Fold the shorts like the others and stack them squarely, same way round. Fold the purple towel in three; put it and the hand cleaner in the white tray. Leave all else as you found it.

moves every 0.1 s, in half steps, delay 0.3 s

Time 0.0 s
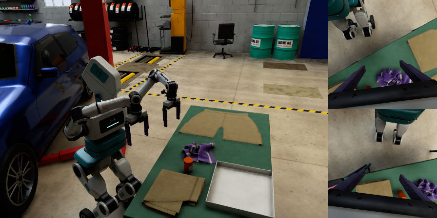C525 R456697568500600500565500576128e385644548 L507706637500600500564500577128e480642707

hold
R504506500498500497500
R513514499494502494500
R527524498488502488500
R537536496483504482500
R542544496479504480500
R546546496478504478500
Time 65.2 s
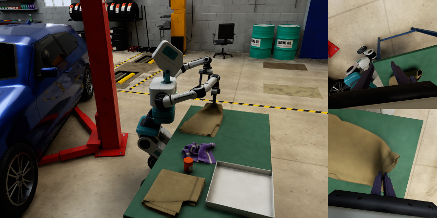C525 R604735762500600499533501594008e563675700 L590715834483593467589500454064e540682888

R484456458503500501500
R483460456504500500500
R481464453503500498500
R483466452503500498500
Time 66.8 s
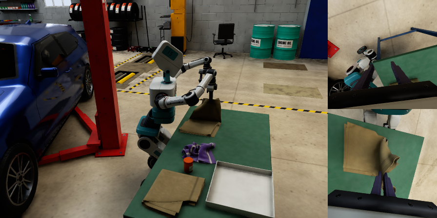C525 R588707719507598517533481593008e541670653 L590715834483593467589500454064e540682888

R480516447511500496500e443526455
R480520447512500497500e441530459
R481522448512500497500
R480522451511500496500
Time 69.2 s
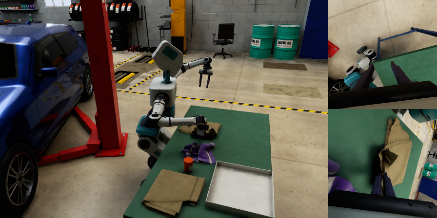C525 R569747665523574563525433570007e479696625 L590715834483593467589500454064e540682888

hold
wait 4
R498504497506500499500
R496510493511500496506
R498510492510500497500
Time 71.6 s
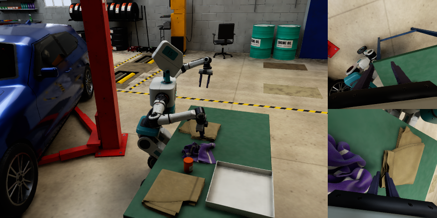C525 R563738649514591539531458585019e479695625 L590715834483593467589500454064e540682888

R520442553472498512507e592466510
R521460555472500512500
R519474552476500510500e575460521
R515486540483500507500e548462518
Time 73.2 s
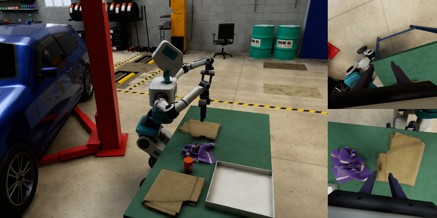C525 R563716662500600500540500592045e507681629 L594715827481593468586500448064e545682885

B500500432
B500500436
R500500500498500501500 B500500443
B500500453
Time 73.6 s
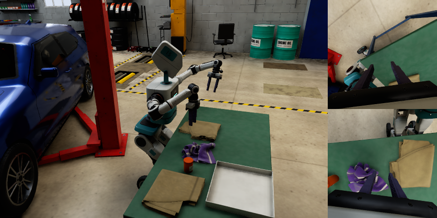C525 R541716647500600501557499582045e481682627 L604715803475593473574500432064e568682871

B500500466
R501500502 L501500502 B500500481
hold
R503500501 L500500504
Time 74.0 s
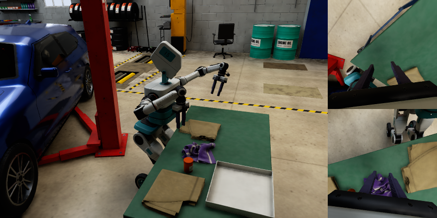C525 R521716639500600500570500571045e456682629 L609715782470593477561500421064e586682854

hold
R500500500
hold
hold
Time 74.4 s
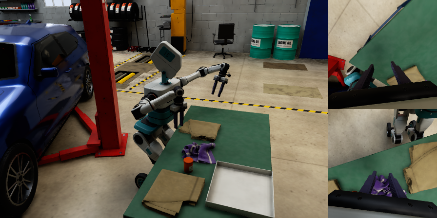C525 R519716638500600500571500570045e452681630 L609715780470593478560500420064e588682851

R505500509500506500500 L501500495499502498500
R511500519500514500504e508486502 L502500487500506496503
R518500534500524500500e511480503 L503502477500510496500
R524500544500532500507e518476503 L503502470499514494500
R526502547500536500500e524474505 L505502465499516491500
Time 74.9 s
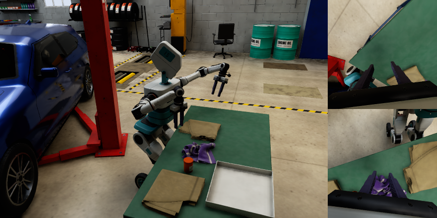C525 R519716639500600500572500569045e453681630 L609715780470593478560500420064e588682851

R527502549500536500503 L504502463498516489500
R528504551502536499500 L504504463497516490500
R528504551502538499503 L504504463498516492500
R527504549502538499500 L502504464499516491500
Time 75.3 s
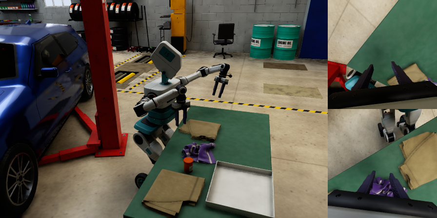C525 R524716648499600499586501550052e457676631 L610716773473594480551496414067e591680846

R526504547500538500503 L502506464498516489503
R525506546500538500500 L502506464497516490500
R523506547502538499503 L501506462498516492504
R523506547501538497500 L501506462499516491500
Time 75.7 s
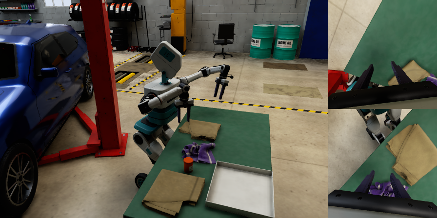C525 R530717659499600500597501524058e464672632 L611717765478596482539492408067e594678839

R522506545499538498504e529476513 L499506463498516489500
R522506545500538500500 L497506464497516490500
R521506543502538499503 L497506464498516492500
R520508542502538499500 L496508463499516491503e504490475
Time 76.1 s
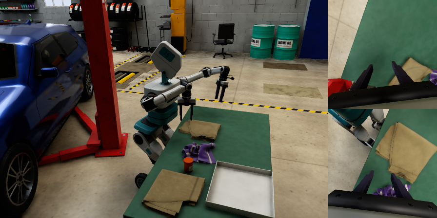C525 R534718669500600500600500498064e472669634 L612718758481597484528489405071e596677833

R518508543502538499503 L495508461498516489500
R518506543502538499500 L495506464497516490500
R516506542500536500500 L493508465498516492500
R515508540499536498500 L490508464499514494500
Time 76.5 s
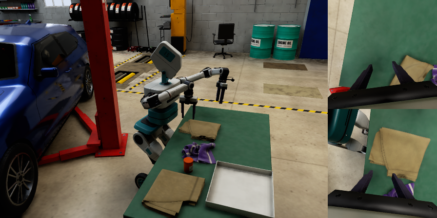C525 R540720680500600500594500465071e479664638 L611720749487598485513487402074e598676827

R515510537496538498500 L490508464500512496500
R515510537496538498500e527474526 L490510464501510497500
R515510537497538499500 L490512464499508498500
R514512538497538499500 L490512464499510498500
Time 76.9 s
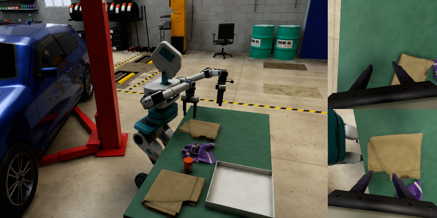C525 R543721689500600499580500440074e486661642 L610721740491599485501485401074e599675821

R514514536496538498500 L489512462500510496500
R514514536496536498500 L489514462500510496500e499496468
R511514535499536498500 L487516463501510497500e499498468
R511516535499538498500 L487516463499510498500e499500468
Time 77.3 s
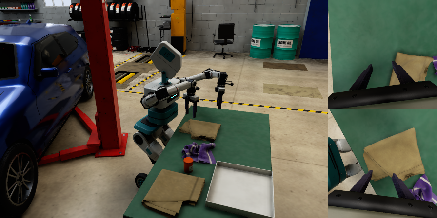C525 R546724698500600496558497419074e493656648 L608724732492599486492486401074e600675813

R513518534496538498500 L489518462499510498500
R511518535496538498500 L489518462501508497500
R510518533496536498500 L486518462500510496500
R509518532497536499500 L486520462500510496500
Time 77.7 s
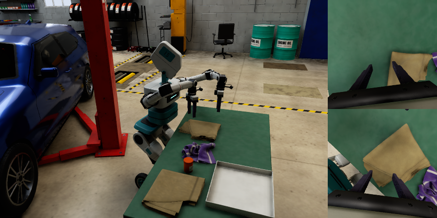C525 R549727706500600494532494406074e499652655 L605727724493599487484486402074e600675806

R509520532497538499500 L489520462499510498500
R508520530496538498500 L488522460499510498500
R507520528496536498500e521486539 L486520462501510497500
R506518526499532498500 L488518468501508497500
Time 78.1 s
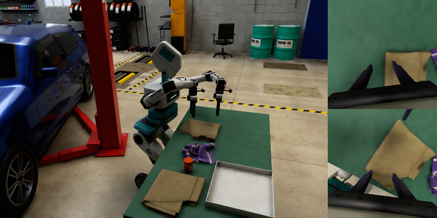C525 R551731713498600491504491401074e505650663 L603731715495599488477487404074e599676797

R505514520499526498500 L492514475499506498500
R503510512497516499500 L494510482499504498500
R502506508500510500500 L496506489499502498500
L497504495
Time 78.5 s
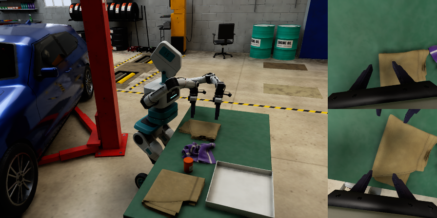C525 R553736720496599489476488404074e510647671 L600736707495599489469488406074e598678789

hold
R498500501
hold
hold
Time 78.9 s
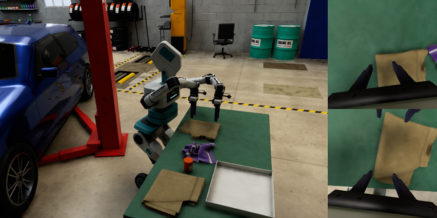C525 R553737722496599489467488406074e512647673 L599737704496599489467488406074e598679786

hold
R503508501 L501508502
R504518502 L499518503
R505530504 L499530503
R504538502 L499538503e503508505
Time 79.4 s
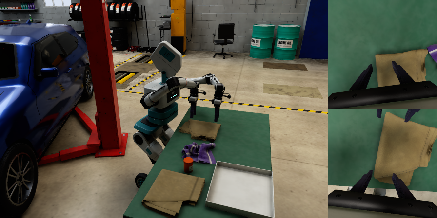C525 R553737722496599489467488406074e512647673 L599738704496599488467488406074e598679787

R504544502 L500542504e504512507
R501544502 L499542503e505520504
R501538502 L501540502e504518502
R500532500 L500532500
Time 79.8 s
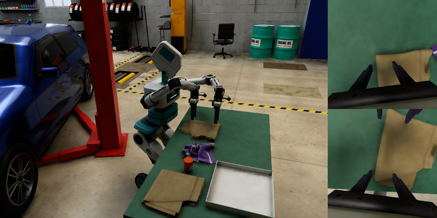C525 R554744723496599489467488406074e514650674 L599744705496599489468488406074e599681788

R500522500 L500522500
R500512500 L500514500
R500506500 L500506500
hold
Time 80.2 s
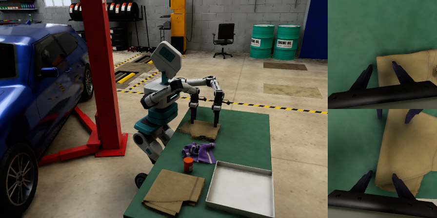C525 R554752723496599489467488406074e518653675 L599752705496599488467488406074e599685788

hold
R501504497498500501490 L499506498500500500490
R499506494498500501480 L498506497500500500480
R497504490 L498506492
R495504487500500500480 L495504487498500501470
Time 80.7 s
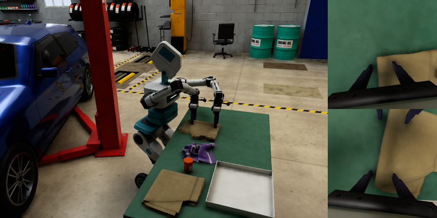C525 R554754723496599489467488406074e518654675 L599753705496599488467488406074e599686788

R496502489 L494504482498500501500
R496502489500500500490 L497502490500500500481
R496502489 L498502492
R496504489501500502490 L497502490500500500490
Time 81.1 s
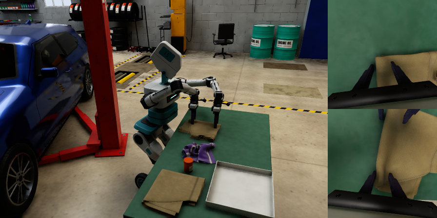C525 R554754722496599488467487406046e517653674 L599754704496599489467488406063e599686787

R495502487 L496502489
R494502485500500500490 L497504488502500499490
R494504485500500500490 L497502488
R492504486499500503491 L496504489500500500491
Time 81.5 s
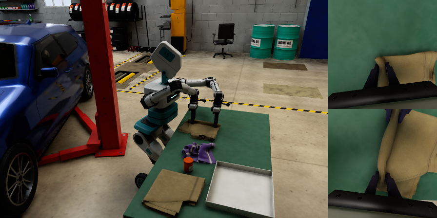C525 R553753719496599489467488406026e516653672 L598753702496599488467487406026e599686785

R494504490499500503491 L498504489
R495508491499502503494 L499508491500500500495
R495508491499502503494 L500508496500500500495
R496510498501500502500 L501508497500500500495
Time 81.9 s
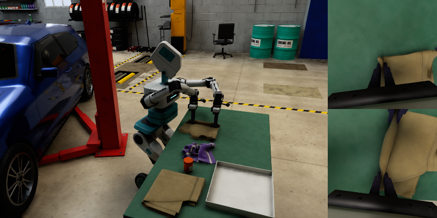C525 R552752717497599489467488406012e514653670 L597752699496599488467488406011e598686782

L501508497502500499495
hold
hold
hold
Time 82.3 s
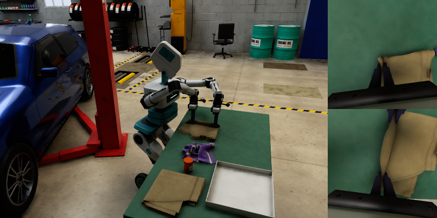C525 R552752716496599488467488406009e514652670 L596752698495599488468487406009e597686782

R496498498 L501496497
R495484496 L502480496
R496462493 L500460493
R495442491 L497442490
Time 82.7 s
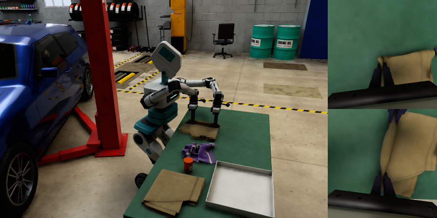C525 R552752716497599488467488406009e514652670 L596752698496599489468488406009e597686781

R494432490 L496432489e487462489
R495430487 L496430486e484460484
R496430489 L497430488e483464482
R495430491 L497428490
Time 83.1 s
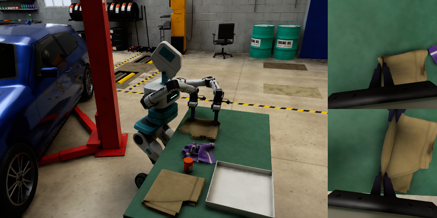C525 R551744714496599489467488406008e510650668 L596744697496599489468488406008e596682779

R496430493 L495428491
R496430493 L496430493
R496440493e479480508 L497440495
R496452498 L498452497
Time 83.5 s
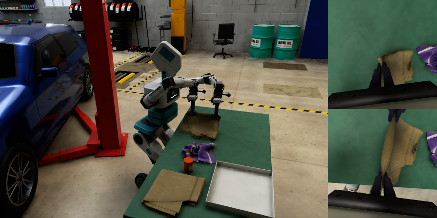C525 R551730712496599489467488406008e503644666 L595730695496599489468488406008e592674776

R497468499 L499466498
R497480499 L499480498
R500490500 L499490498
hold
